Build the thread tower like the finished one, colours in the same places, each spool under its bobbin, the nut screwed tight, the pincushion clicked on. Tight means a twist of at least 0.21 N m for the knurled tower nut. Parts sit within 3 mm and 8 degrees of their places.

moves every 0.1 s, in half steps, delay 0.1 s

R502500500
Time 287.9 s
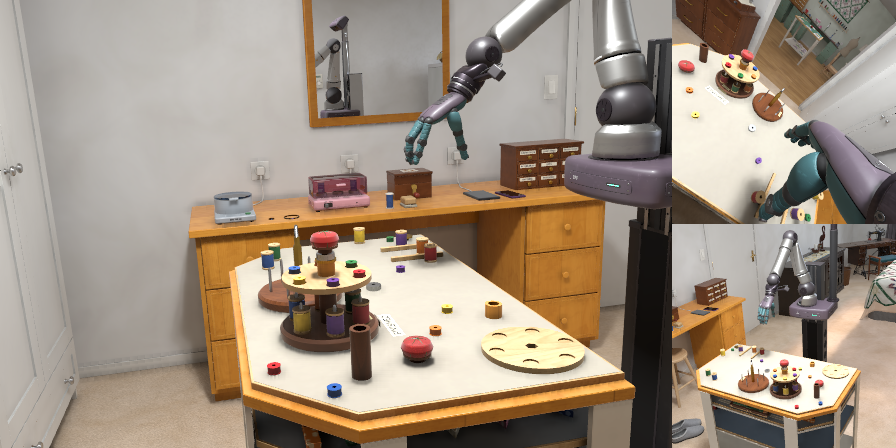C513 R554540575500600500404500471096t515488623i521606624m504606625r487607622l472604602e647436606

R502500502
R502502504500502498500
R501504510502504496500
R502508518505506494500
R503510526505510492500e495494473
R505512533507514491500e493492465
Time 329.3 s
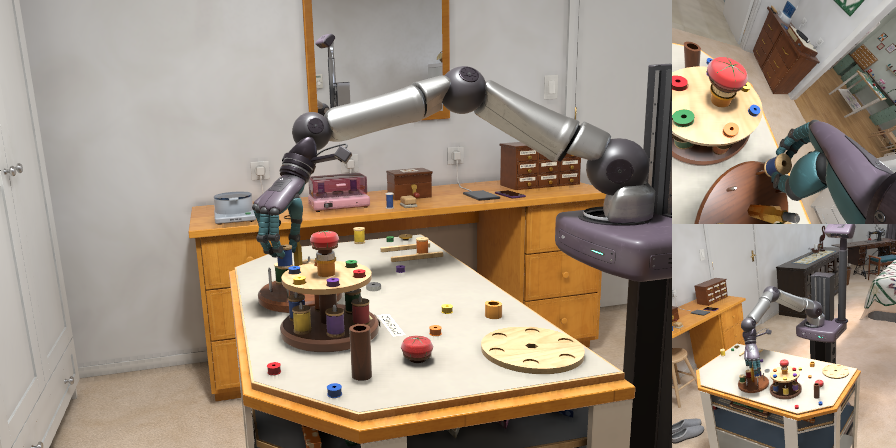C513 R472573525500600500436500423022t515528624i524565624m506566625r490543556l478542551e568506581

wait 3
R502500502
R502500504t501509498
hold
R502498502
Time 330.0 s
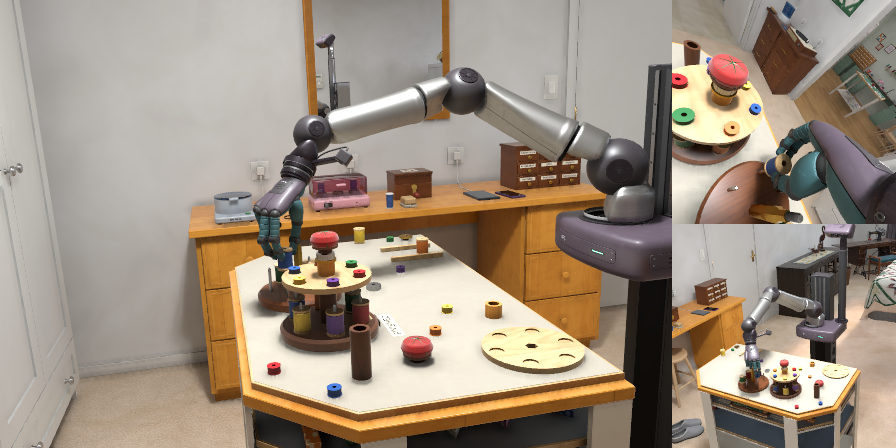C513 R472574525500600500436500423022t515528624i524565624m506566625r490543556l478542551e568506582

hold
hold
R504506500502500500500
R504516500504500500500
R504526498
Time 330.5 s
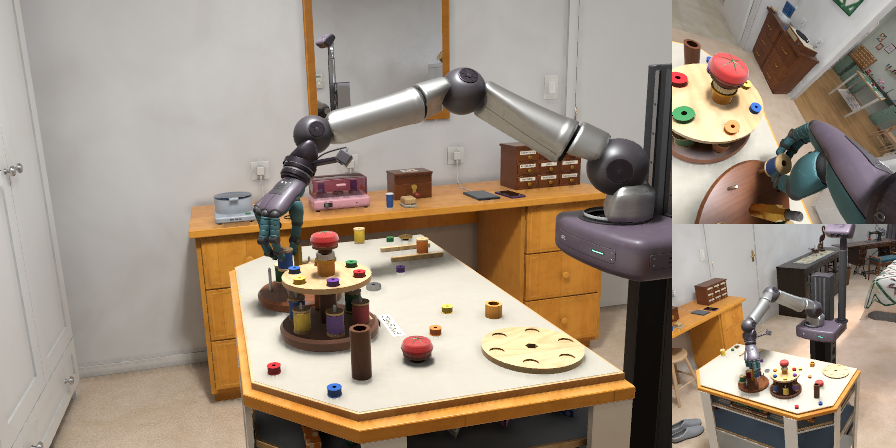C513 R472575525500600500436500423022t515528624i524565624m506566625r490543556l478542551e568506582

R504534498504500500500
R502546500
R502554500
R502554500500500500500
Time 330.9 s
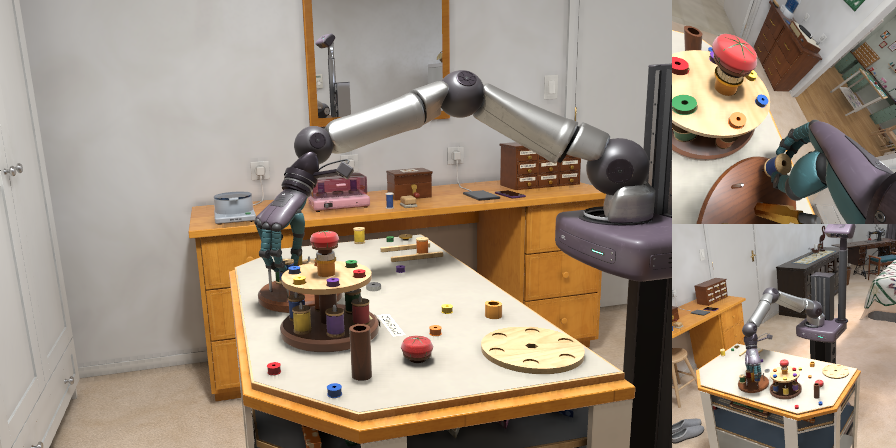C513 R473581525500600502436502423022t515528624i524565624m506566625r490543556l478542551e567508581

R502546500
R502528500
hold
hold
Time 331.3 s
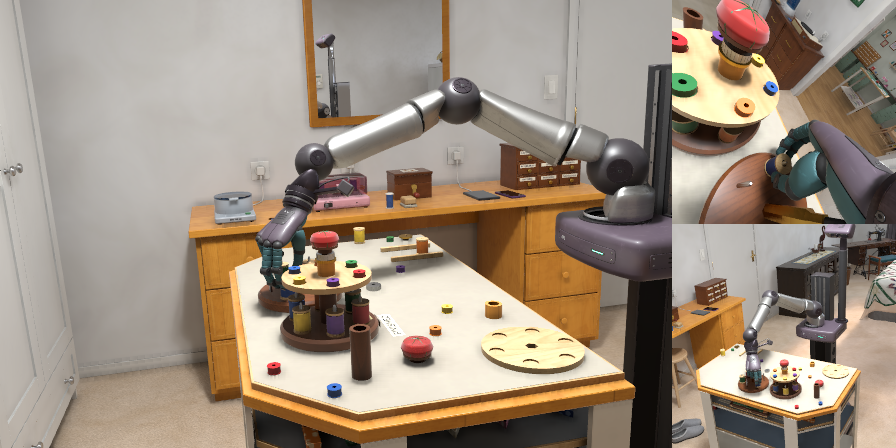C513 R472589525500600502436502423022t515528624i524565624m506566625r490543556l478542551e565511581

hold
Rt500507498i500498500m500496499
Rt500502500i500499500m500499500
Rt500499500i500501500m500501500
Rt500497500i500503500m500503500
Rt500495500i500505500m500505500
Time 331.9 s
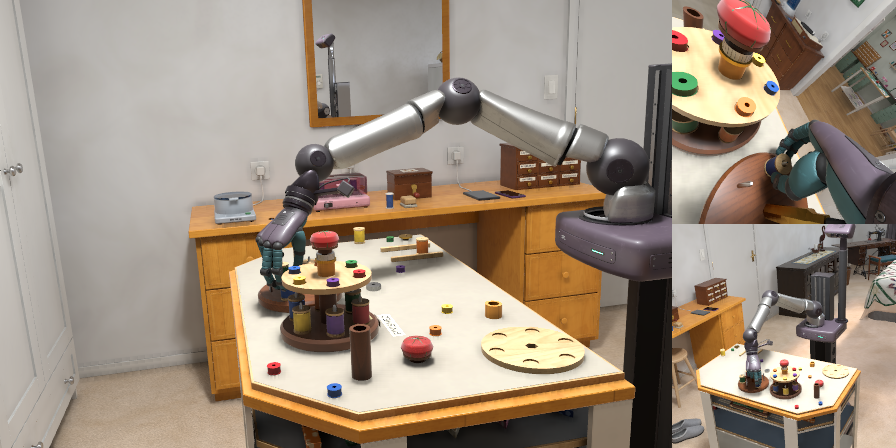C513 R472589525500600502436502423024t515527625i524566625m506567626r490543556l478542551e565511581

Rt500493500i500507501m500507500r500498504l500499504
Ri500504501r500499504l500499503
Ri500502500r500498507l501498506
Rt500499500i500501500r500500504l501499503
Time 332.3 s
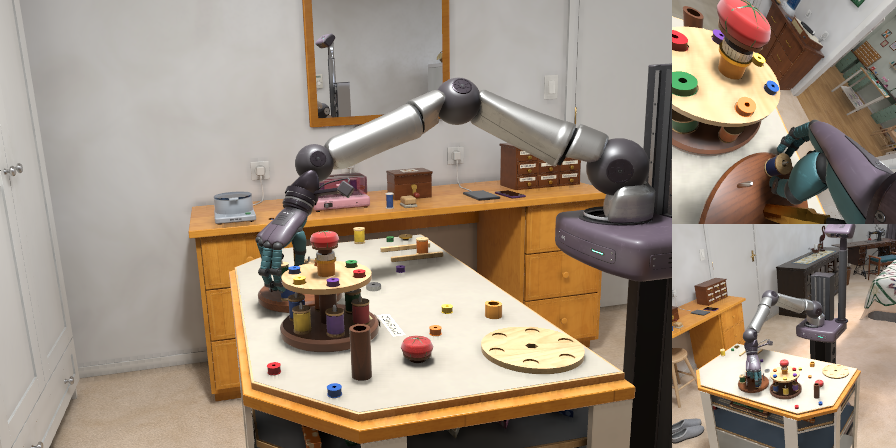C513 R472589525500600502436502423037t515521624i524573626m506574626r490542559l478541554e565511581

Rr500501503l500500503
R502494500t500498500i500502500m500501500r500500502l500500502
R502474500i500502500r500500502l501499502
R502446500t500499500l501500501
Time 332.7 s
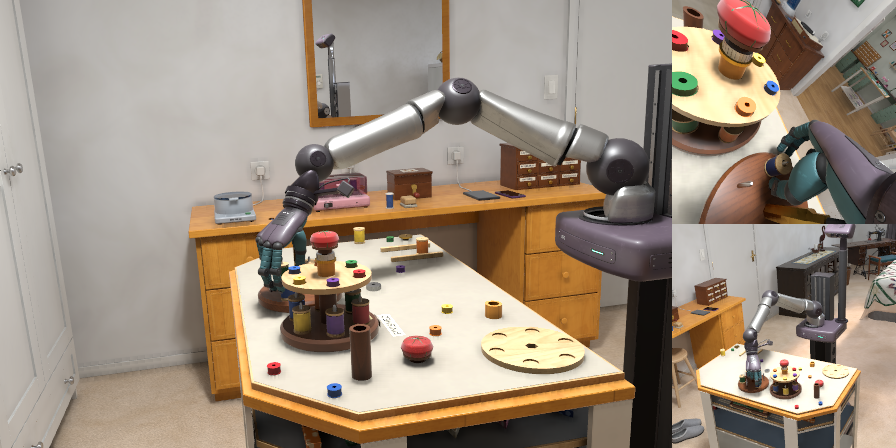C513 R472589525500600502436502423040t515519624i524574625m506575626r490542563l478540558e565511581

R502412500r500499501l501500501
R502390504r500499501
R506378514
R512380528
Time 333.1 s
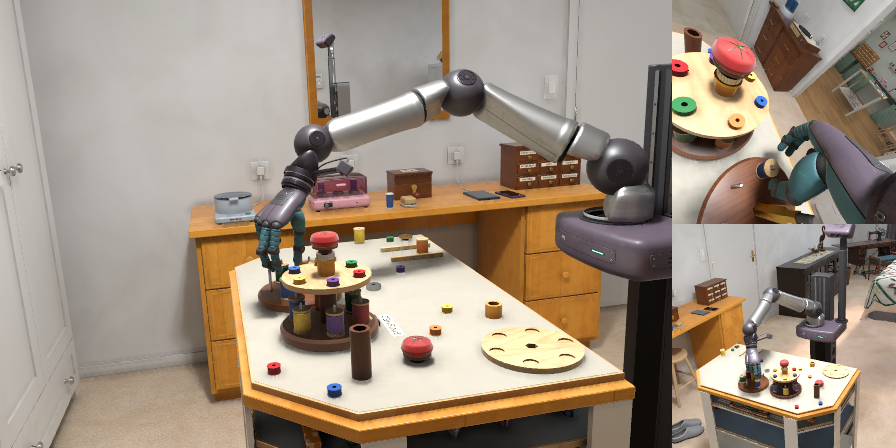C513 R472577525500600502436502423042t515518624i524575625m506575626r490541565l479539559e568506580

R519398554502502502500r500500501e538460526
R529420580502502504500e545462545
R537450602504502504500
R541472613504502506500
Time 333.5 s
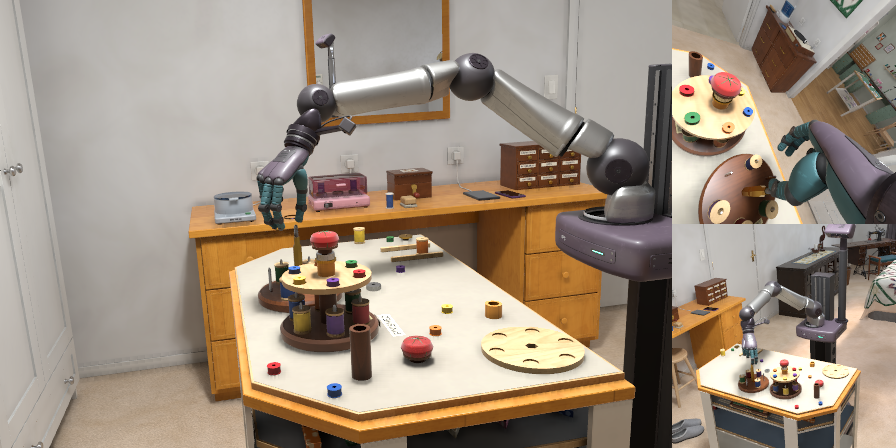C513 R475559533499600503436502423042t515518624i524575625m506575626r490540566l479539559e574498584

R540492617504502506500
R540506619504502506500
R540518619504502504500
R540524619504502504500
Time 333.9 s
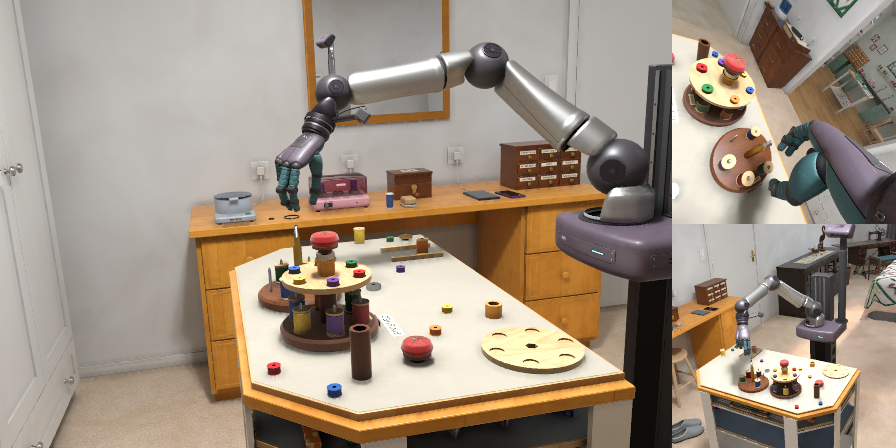C513 R481556553495600506435501424042t515518624i524575625m506575626r490540566l479539559e584493595

R542530617504502506500
R542534615504502506500
R540536615506502506500e549514561
R541538613e545520559
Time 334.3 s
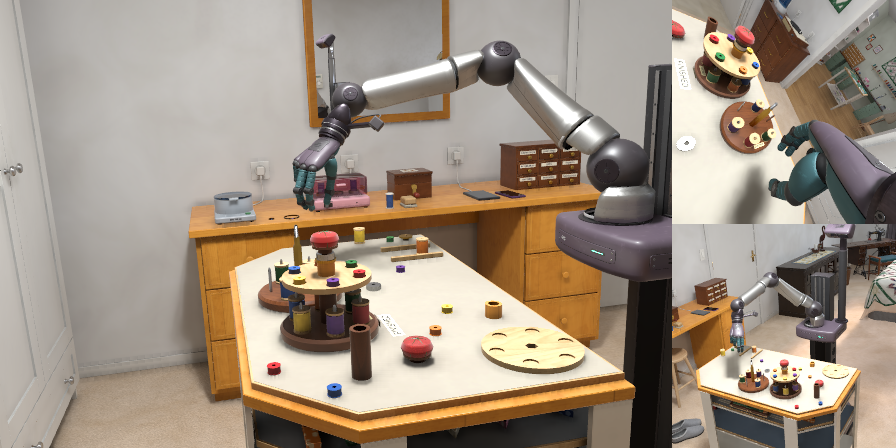C513 R488561573492599508434501425042t515518624i524575625m506575626r490540566l479539559e594492605

R539540613504500504500
R541540613504502506500
R541542613504502506500
R541540613506502506500
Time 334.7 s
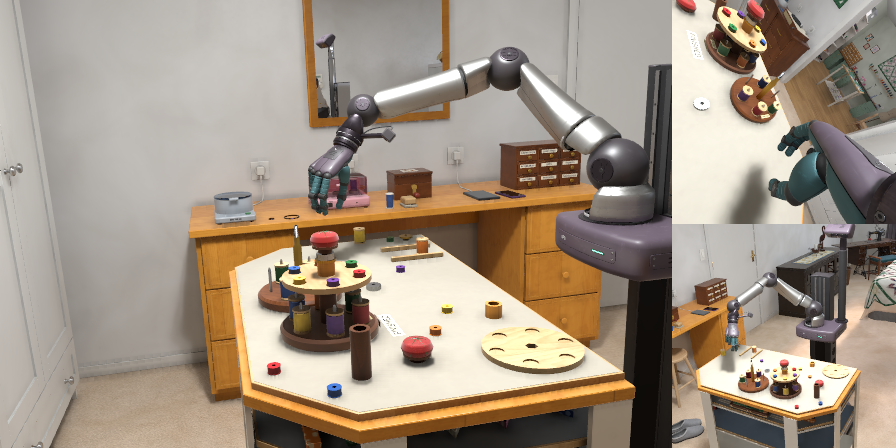C513 R494568593489599511433501426042t515518624i524575625m506575626r490540566l479539559e601496615

R541542613506502506500
R539540611506502506500
R541542611
R539540611504502504500
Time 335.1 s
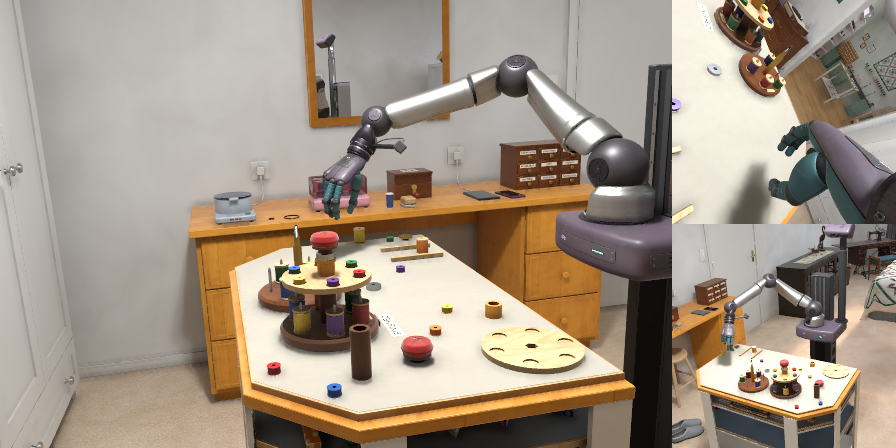C513 R501575613486598514432500427042t515518624i524575625m506575626r490540566l479539559e609501623

R541542611504502506500
R539540609506502506500
R537536596
R529528578504502504500
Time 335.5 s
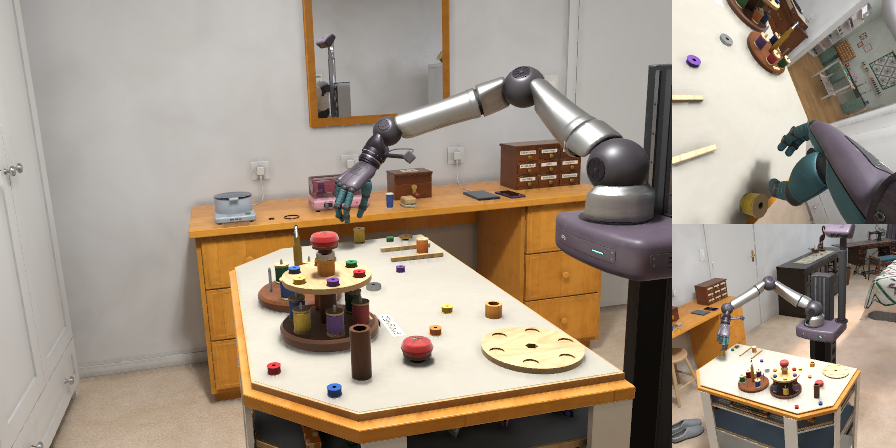C513 R507582632483597516431500427042t515518624i524575625m506575626r490540566l479539559e615508629

R519518548
hold
hold
hold
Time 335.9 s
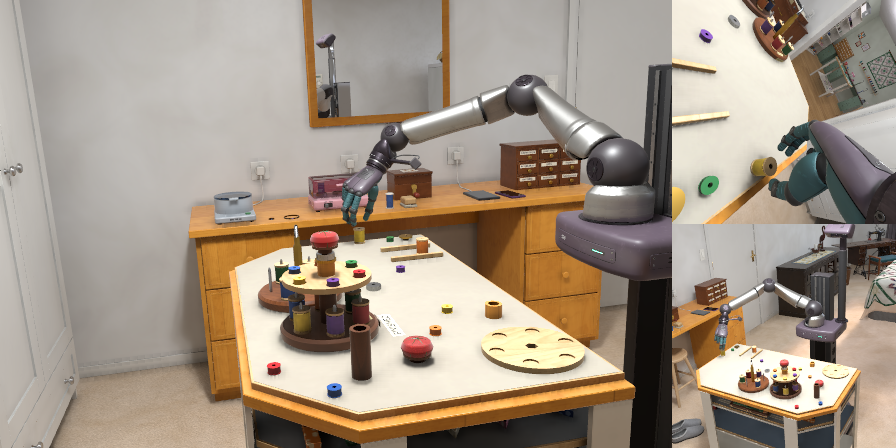C513 R511586643481597517431500428042t515518624i524575625m506575626r490540566l479539559e618512632

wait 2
R502498496
hold
R502496496
hold
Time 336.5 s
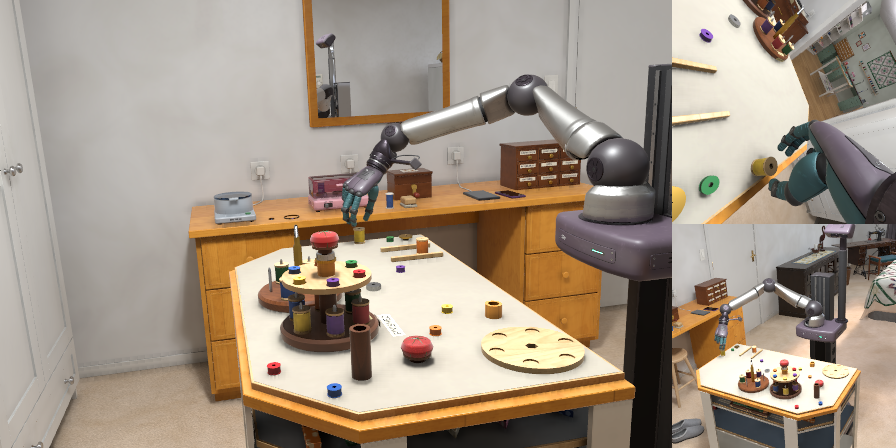C513 R511586643481597518431500428042t515518624i524575625m506575626r490540566l479539559e618512632

hold
hold
R500518498
R500534500
R500544500
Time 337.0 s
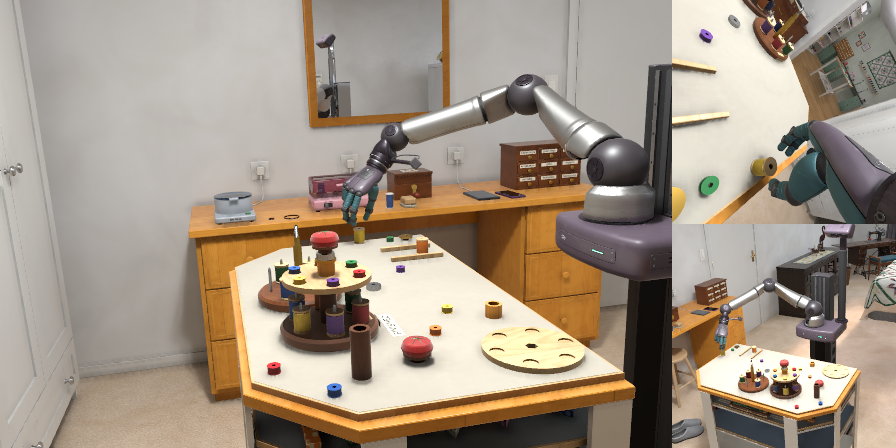C513 R511587642481597518431500428042t515518624i524575625m506575626r490540566l479539559e618512632

R502536500e498526510
R502526498
R502514498
hold
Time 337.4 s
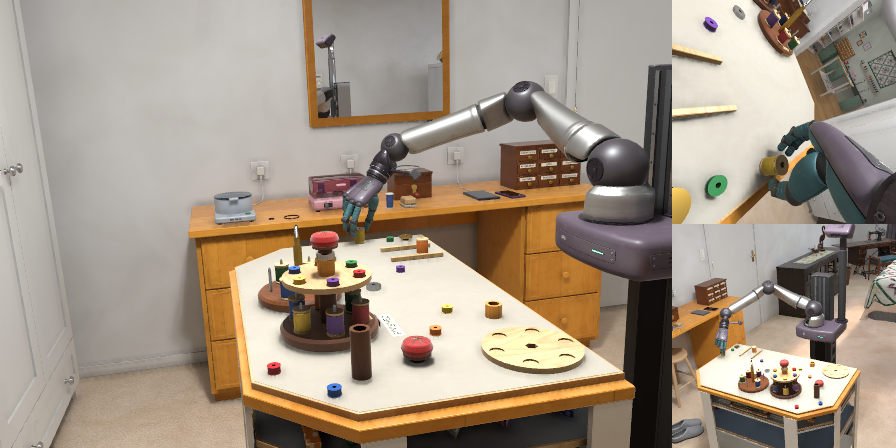C513 R510594643481597518431500428042t515518624i524575625m506575626r490540566l479539559e617516634

hold
hold
Rt500512500i500488500m500488500
Rt501504500i500498500m500498500r500500499
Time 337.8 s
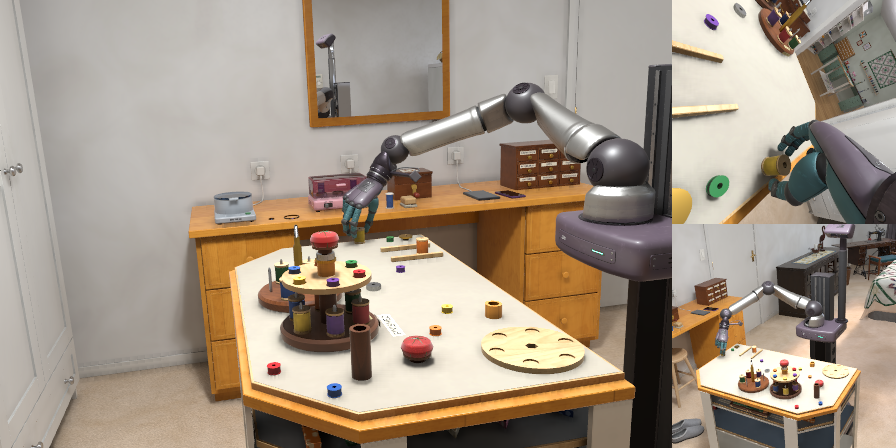C513 R510595643481597518431500428041t515519624i524575626m506575626r490540566l479539559e617517634

Rt501509498i499496499m500495498r500500498l500500498
Rt500504500i500494500m500494500r500499500l500499500
Rt500503500i500495500m500495500r500500501l500500501
Rt500496500i500498500m500499500
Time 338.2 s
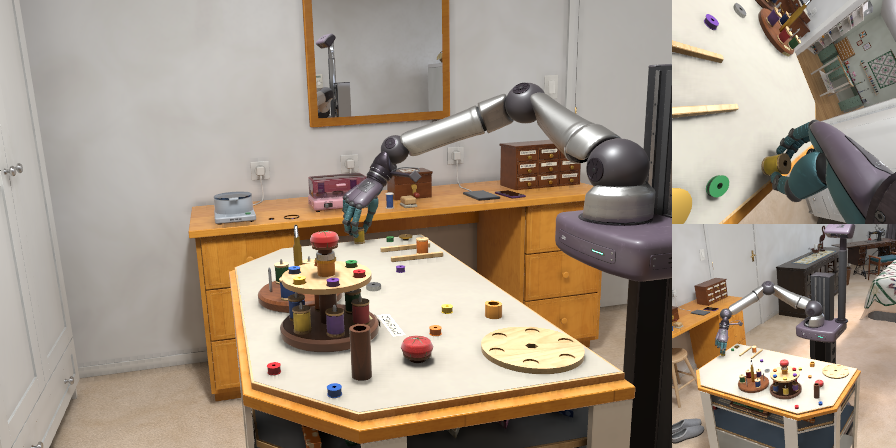C513 R510595643481597518431500428025t515527624i524567626m506566625r490540565l479539559e617517634

Rt500504499m500500499r500501500l500501500
Rt501511497i499498499m500497498r500500497l501500497
Rt501514497i499494498m500495498l501500497
Rt501511497i499493498r500500497
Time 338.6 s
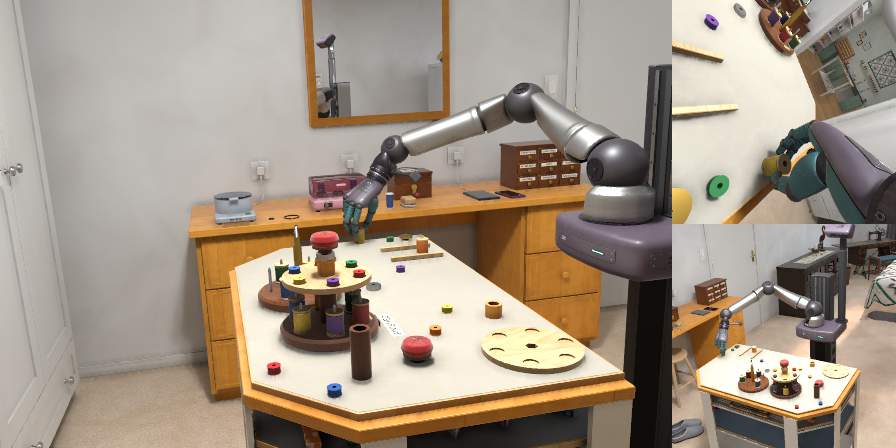C513 R510595643481597518431500428023t515528624i523567625m506566625r490540564l479539558e617517634

R502486494t501511497i499492498m500494498r500500497l501500497
R500464490r500500497
R494446466r500500497
R487442432500498500500r500500497l500500498
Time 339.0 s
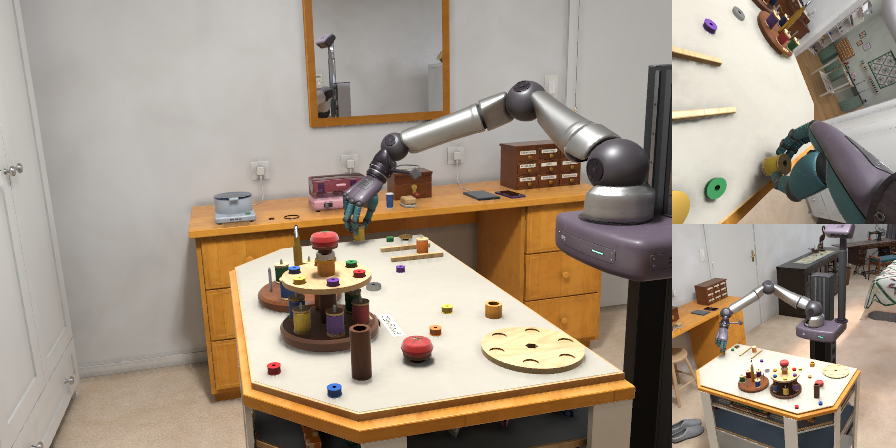C513 R510592642481597518431500428022t515528624i523566625m506565624r490540561l479539555e618515634

R481448400
R478456382
R478464376500498500500r500501498l500501498
R478468374
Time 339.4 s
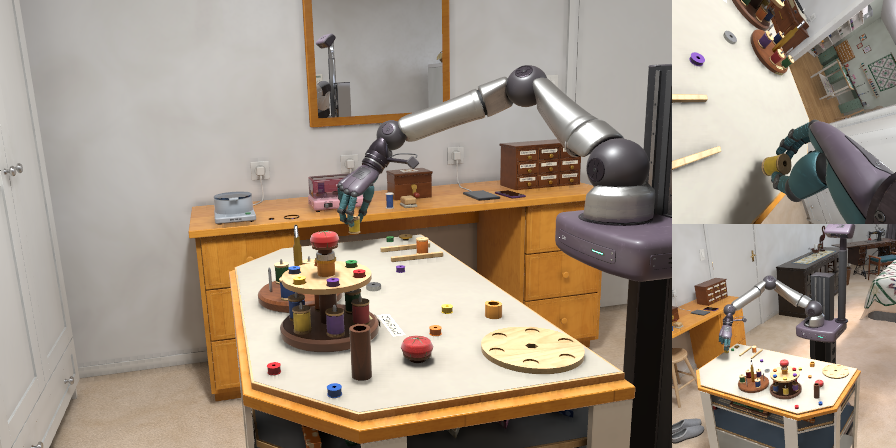C513 R507583625481597518431500427022t515528624i523566625m506565624r490540559l479539553e616506629

R478472374500496500500
R478472374r500501499l500501499
R478474372
R478474372
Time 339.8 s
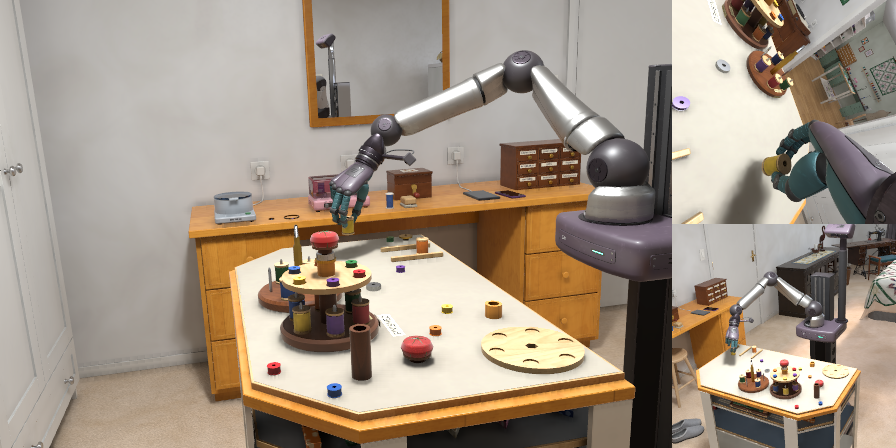C513 R502578604481597517433500426022t515528624i523566625m506565624r490541557l478541551e611498621

R478476372500498502500r499501499l500501500
R476476374e459468445
R476478372500496500500e457472443
R476478374e455474439
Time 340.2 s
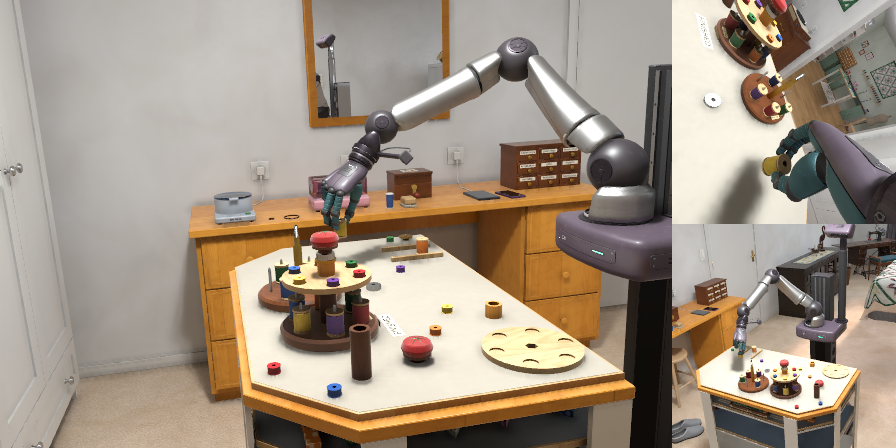C513 R498575582481597517433500425022t515528624i523566625m506565624r490542556l478542551e605491612

R478482374
R478482372500498502500
R478484372
R478486372500498502500
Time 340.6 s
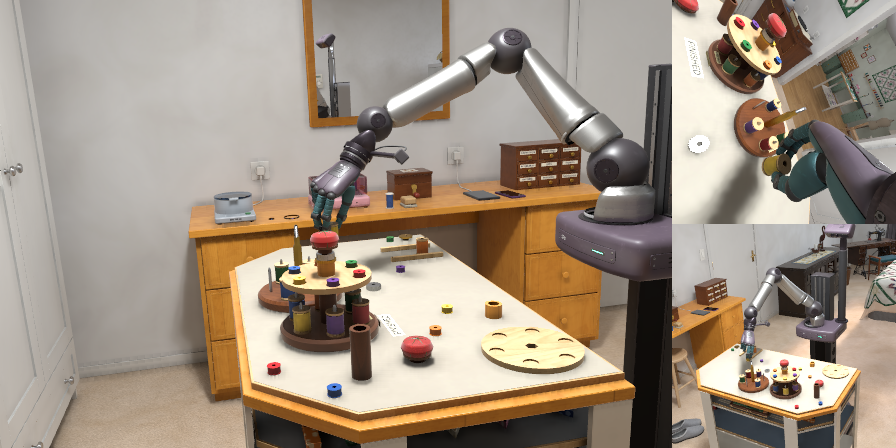C513 R493572560481597517435500424022t515528624i523566625m506565624r490542556l478542551e597486601

R478490374500498500500
R476498372500498500500
R478508386
R483522406500498502500
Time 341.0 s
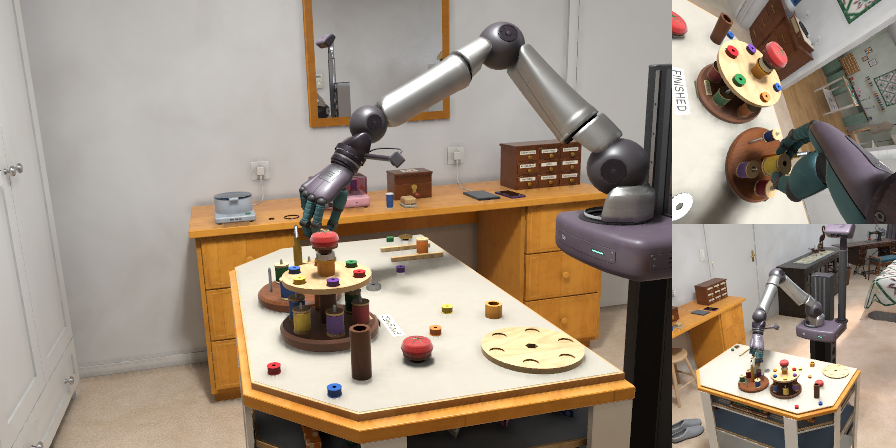C513 R489571538481597517435500424022t515528624i523566625m506565624r490542556l478542551e589484587

R491526438
hold
hold
hold
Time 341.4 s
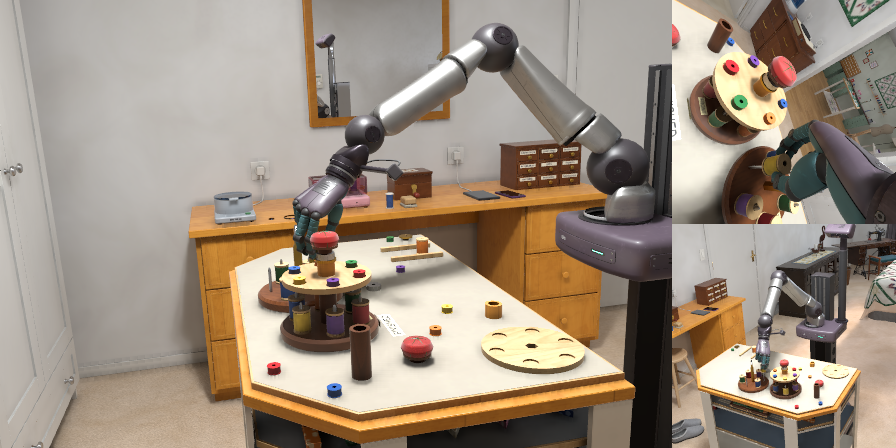C513 R487574528480597517436500423022t515528624i523566625m506565624r490542556l478542551e584485578

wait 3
R502500502
hold
hold
R500506504496500498500
R500514504492500496500
R498524506492500496500
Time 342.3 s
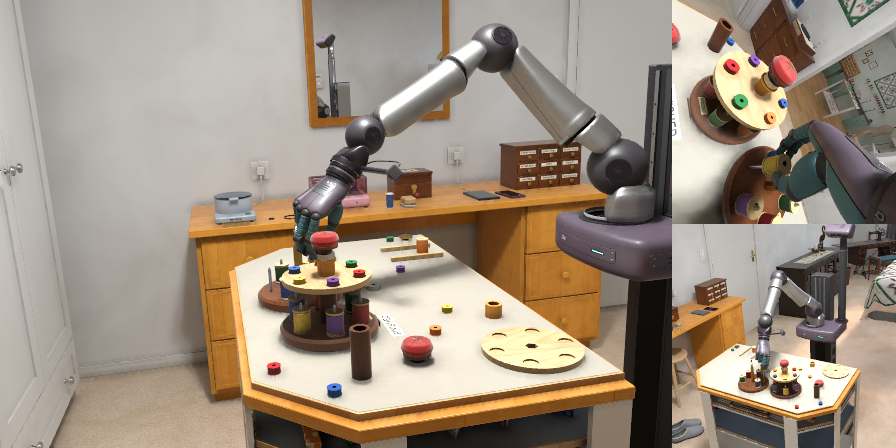C513 R487575528480597516436500423022t515528624i523566625m506565624r490542556l478542551e583485579

R500534502
R502546500
R504556500
R502556500
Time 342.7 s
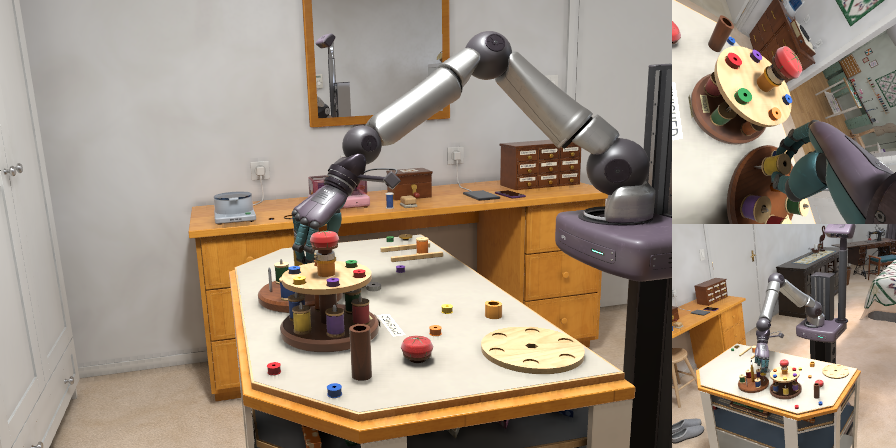C513 R487580528482597513436498423022t515528624i523566625m506565624r490542556l478542551e581489581

R502546502
R502528500
hold
hold
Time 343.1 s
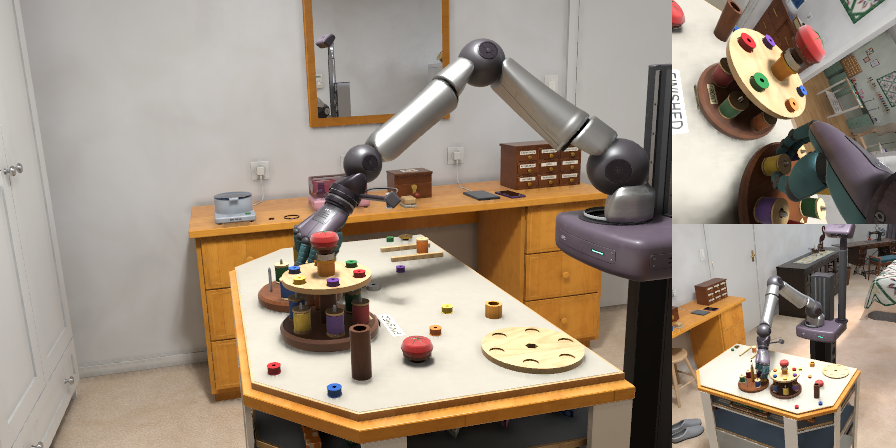C513 R487589528482597513436498423022t515528624i523566625m506565624r490542556l478542551e577492581

hold
Rt501509498i500495499m500496499r500501500
Rt500503500i500498500m500499500
Rt500499500i500501500m500501500r500499500
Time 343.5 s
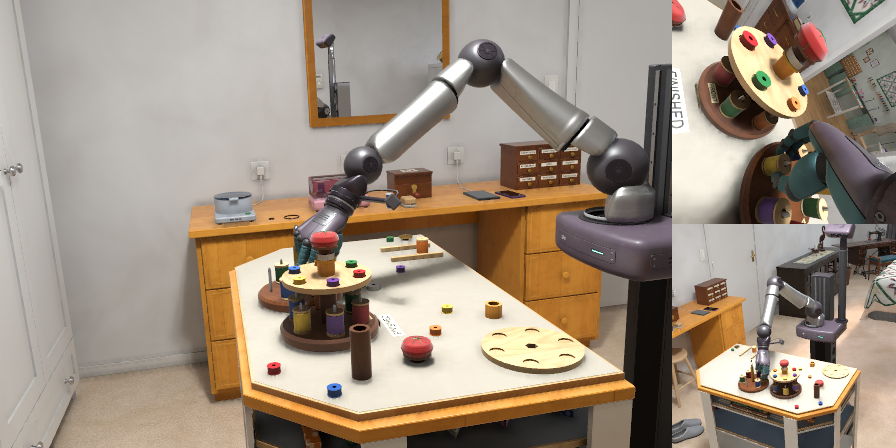C513 R487589528482597513436498423022t515528624i524566625m506565625r490543556l478542551e577492581

Rt500497500i499503500m500503500r500499500
Rt500495500i500505500m500505500
Rt500494500i500506500m500507500r500500503l501498502
Rr500499504l500499503
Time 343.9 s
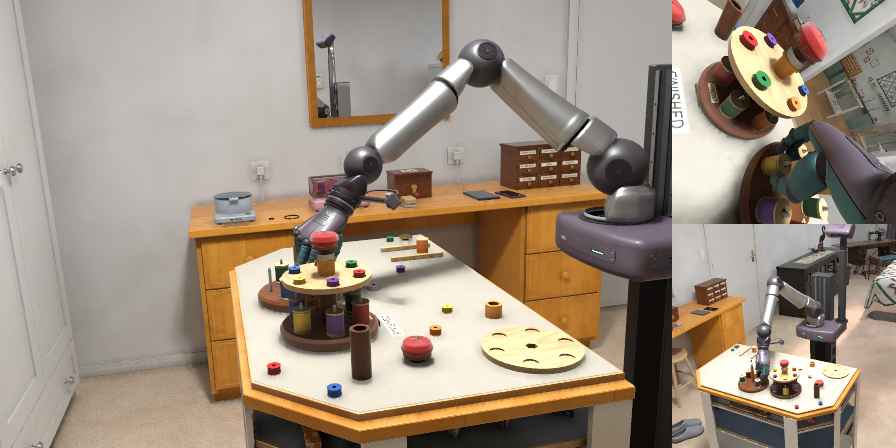C513 R487589528482597513436498423031t515524624i523570625m506570625r490542556l478542551e577492581

Rr500499507l501498505
R502496502t500497500i500502500m500502500l500499503
R504474504i500502500r500500504
R508448508498498500500r500500502l500500502
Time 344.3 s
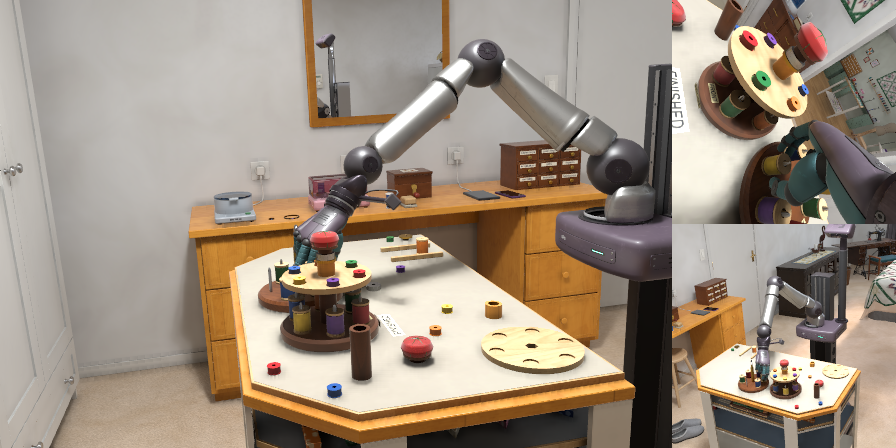C513 R487589528482597513436498423040t515520624i524574625m506574625r490541563l478540556e577492581

R522422526498494498500r500500502
R535410546498492496500
R553422571498488494500l500500502
R565442587496484494500
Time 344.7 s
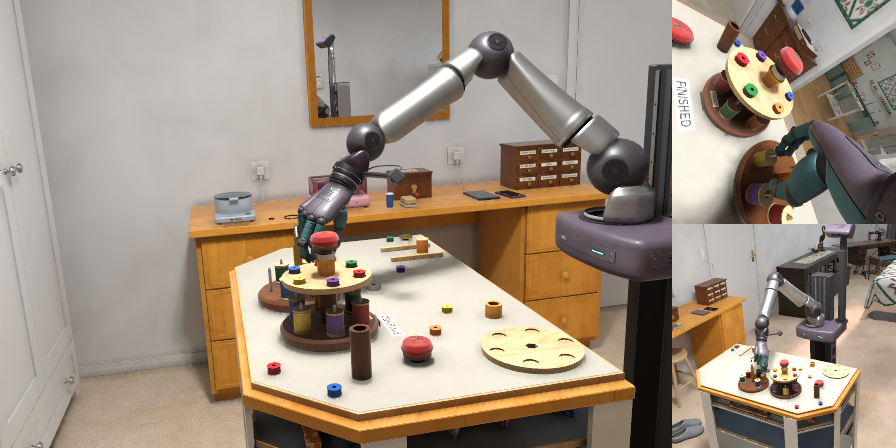C513 R490577533483598512438498421041t515519624i524575625m506575625r490541565l478540558e583488586

R575466599496482492500l501500501e573508603
R577482603494480492500l501500501e573518601
R579496605494480492500e571526595
R579506603496480492500e571528585
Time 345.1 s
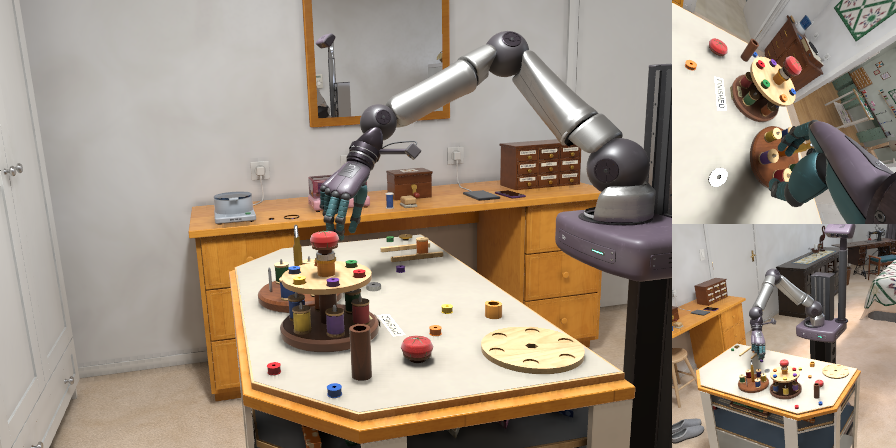C513 R503571550485599508447499415041t515518624i524575625m506575625r490541566l479539559e596488602

R579512603496480492500e569530579
R579516603496480492500e567532571
R579520603496480492500e565534565
R579522601498480492500e563534557
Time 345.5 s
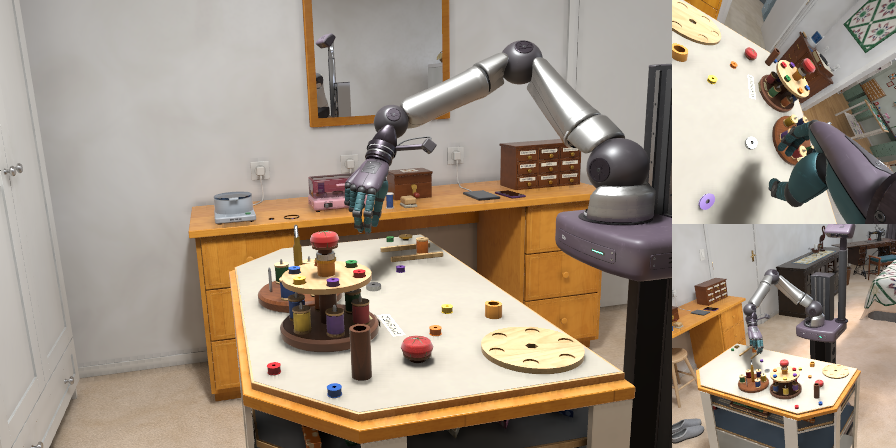C513 R516573568489599504457499410041t515518624i524575625m506575625r490541566l479539560e608492616

R579524601498480492500
R579524601498482490500
R577526601498482490500
R577526601498482490500
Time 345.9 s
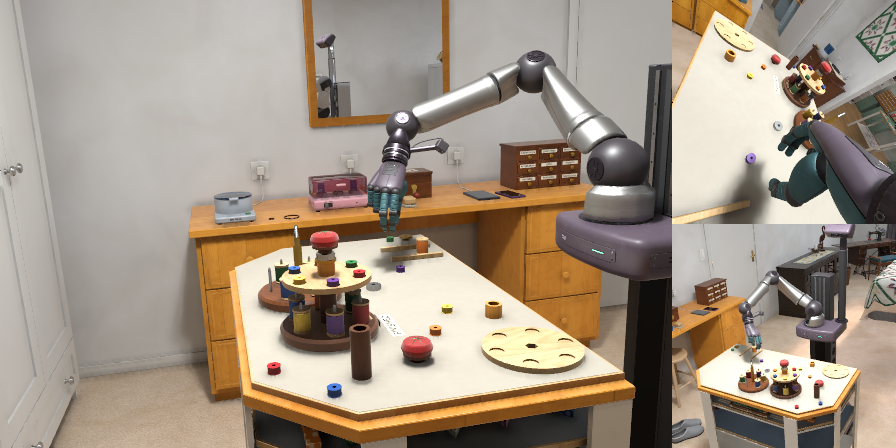C513 R529577585493600502468499405041t515518624i524575625m506575625r490541566l479539560e620498625

R577528599498480492500
R575530595500480492500
R565530583500484492500
R551530565500488494500
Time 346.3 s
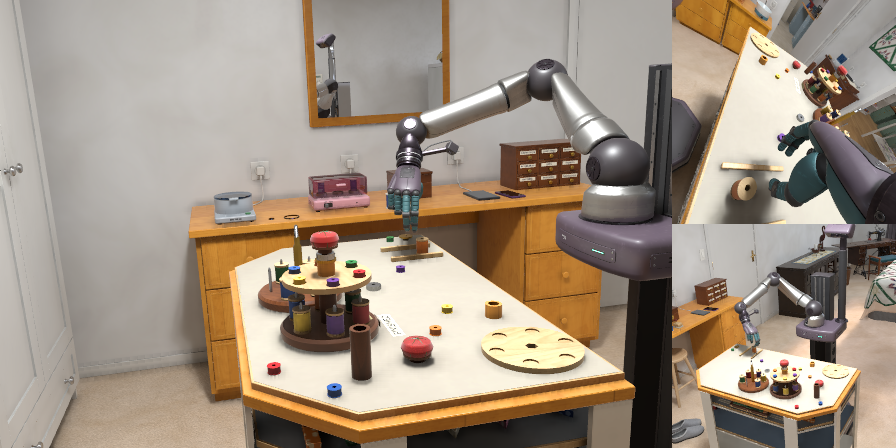C513 R542582602498600500479500402041t515518624i524575625m506575625r490541566l479539560e628503630

R533520540500492496500
hold
R506502504
hold
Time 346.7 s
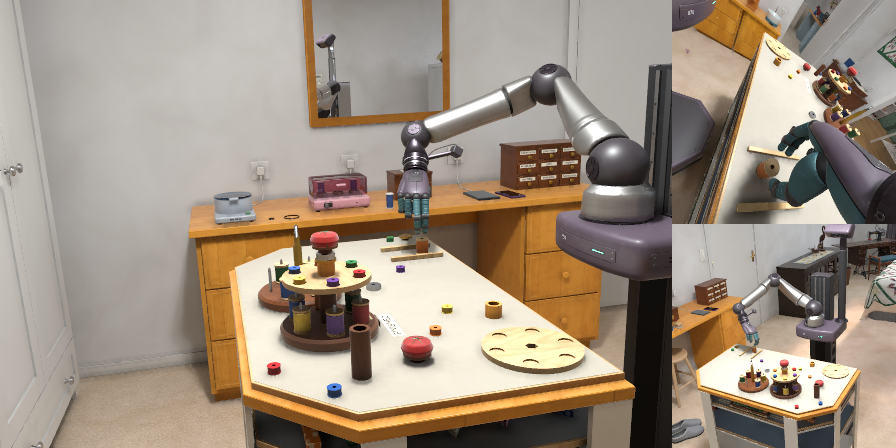C513 R548586609500600500483500401041t515518624i524575625m506575625r490541566l479539560e632506632

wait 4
R500498494
hold
hold
hold
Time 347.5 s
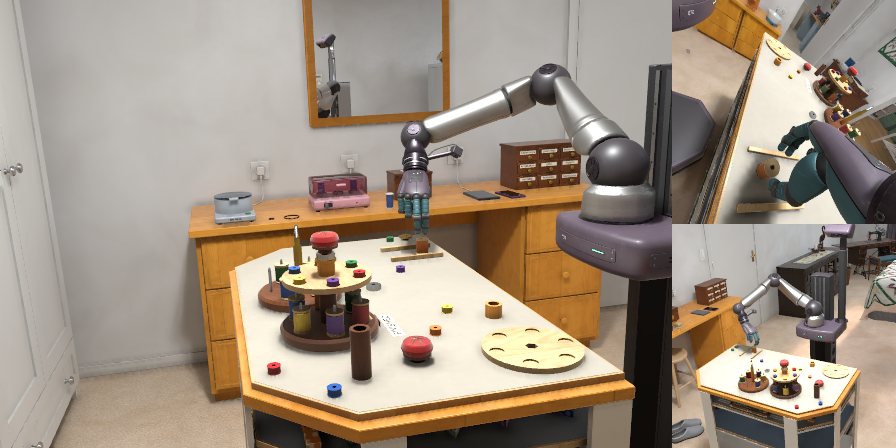C513 R548586609500600500483500401041t515518624i524575625m506575625r490541566l479539560e631506632

hold
R502518498
R502534498
R502544498
R502538500
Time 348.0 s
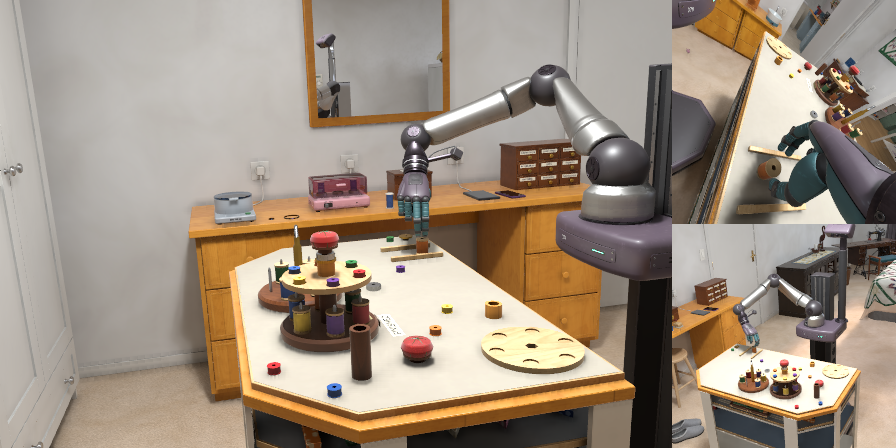C513 R548588609500600500483500401041t515518624i524575625m506575625r490541566l479539560e631507633

R502526500
R502514498
R500506498
hold
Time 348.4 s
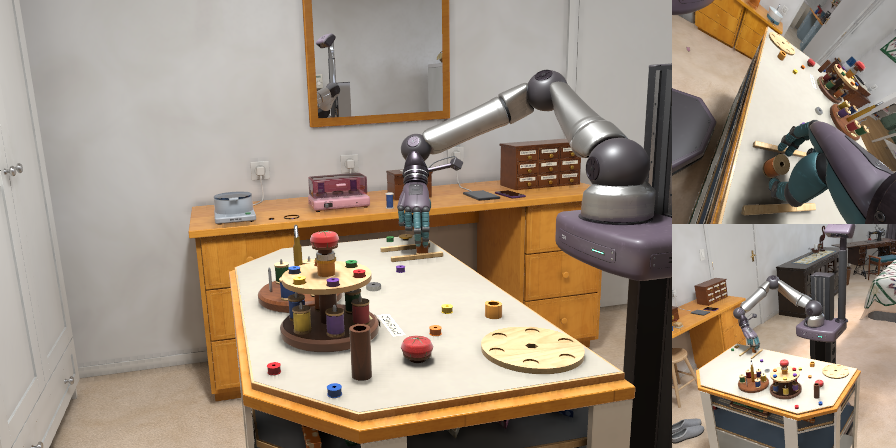C513 R548594609500600500483500401041t515518624i524575625m506575625r490541566l479539560e630510634

hold
Rt500505500i500494500m500495500
Rt500511500i500488500m500489500
Rt500511500i500489500m500489500
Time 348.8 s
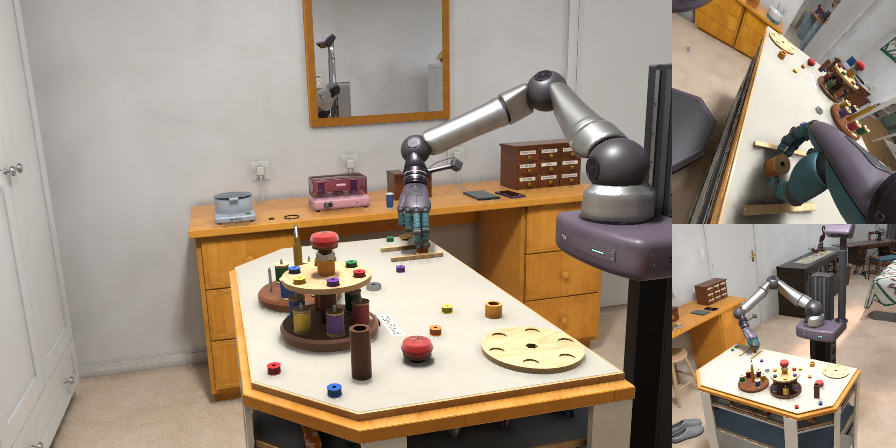C513 R547594609500600500483500401036t515521624i524572625m506572625r490541566l479539560e630510634

Rt501502500i500499500m500499500
Rt501506499i499498499m500499499r500500498l500500498
Rt501512497i499495498m500497498r500500497
R502496498t501512497i499493498m500495498l501500497
